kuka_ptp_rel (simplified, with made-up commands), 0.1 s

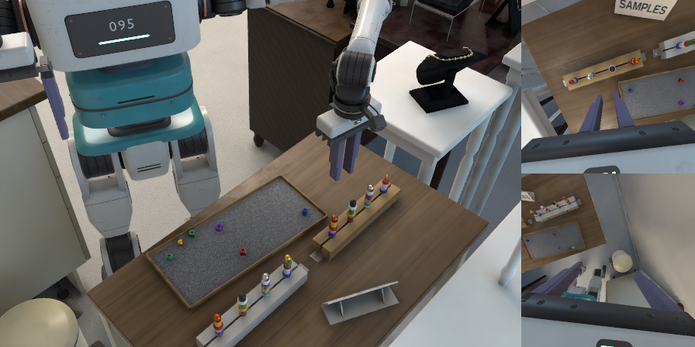R joints 142 36 -114 89 -50 101 -132, 426 -200 384, 0 0 -100, 0 -100 0, 128. L joints 112 73 -115 109 -86 85 52, 412 383 121, 0 1 -100, 30 -95 -1, 26. Torso joints 389. Camera 1153 -35 966, -66 21 -72, 30 95 0

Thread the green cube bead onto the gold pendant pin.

L: PTP_REL {A1 -0.33, A2 -2.93, A3 -0.60, A4 1.70, A5 0.12, A6 -1.62, A7 4.34}
